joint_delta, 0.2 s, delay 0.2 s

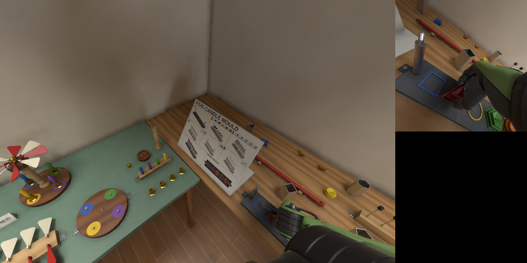R joints -48 55 127 -80 113, 220 -418 824, 0 2 -100, 33 -94 -1, 37, tips 15 17 125, 24 66 126, 6 72 125, -10 43 56. Torso joints 756. Base. Camera 126 -31 1516, 67 -27 -69, -37 -93 0

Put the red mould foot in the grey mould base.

R499503500500503484t501510499i499494499m500496499r500500500 T490 B500500500
